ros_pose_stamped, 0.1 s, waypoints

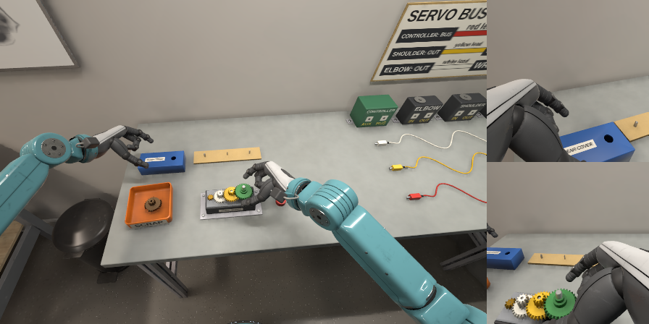R 458 -42 839, 10 71 -70, 99 -14 -1, 42, tips 16 8 124, 15 85 125, 6 44 73. L 604 226 835, 1 -67 -74, -100 -1 0, 51, tips 15 -2 124, 15 -91 125, 6 -43 74. Base. Camera 151 -6 1335, 62 -5 -79, -9 -100 0
right_pose: {position: {x: 0.4576, y: -0.0419, z: 0.8390}, orientation: {x: -0.696, y: -0.604, z: -0.292, w: 0.258}}
right_gripper: {position: 0.0420}
right_thumb: {thumb_x: 0.0155, thumb_y: 0.0075, thumb_z: 0.1245}
right_index: {index_x: 0.0153, index_y: 0.0854, index_z: 0.1254}
right_middle: {middle_x: 0.0062, middle_y: 0.0435, middle_z: 0.0733}
left_pose: {position: {x: 0.6042, y: 0.2256, z: 0.8351}, orientation: {x: 0.664, y: -0.656, z: 0.254, w: 0.252}}
left_gripper: {position: 0.0506}
left_thumb: {thumb_x: 0.0149, thumb_y: -0.0019, thumb_z: 0.1245}
left_index: {index_x: 0.0154, index_y: -0.0915, index_z: 0.1255}
left_middle: {middle_x: 0.0064, middle_y: -0.0434, middle_z: 0.0739}
base: {forward: 0.0000, left: 0.0000, turn_left: 0.000}

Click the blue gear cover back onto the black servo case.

right_pose: {position: {x: 0.4516, y: -0.1117, z: 0.8590}, orientation: {x: -0.727, y: -0.569, z: -0.302, w: 0.239}}
right_gripper: {position: 0.0408}
right_thumb: {thumb_x: 0.0146, thumb_y: 0.0072, thumb_z: 0.1244}
right_index: {index_x: 0.0154, index_y: 0.0855, index_z: 0.1254}
right_middle: {middle_x: 0.0062, middle_y: 0.0435, middle_z: 0.0730}
left_pose: {position: {x: 0.6020, y: 0.2007, z: 0.8051}, orientation: {x: 0.665, y: -0.656, z: 0.253, w: 0.251}}
left_gripper: {position: 0.0503}
left_thumb: {thumb_x: 0.0150, thumb_y: -0.0019, thumb_z: 0.1245}
left_index: {index_x: 0.0155, index_y: -0.0917, index_z: 0.1254}
left_middle: {middle_x: 0.0064, middle_y: -0.0434, middle_z: 0.0729}
base: {forward: -0.0002, left: 0.0002, turn_left: 0.000}
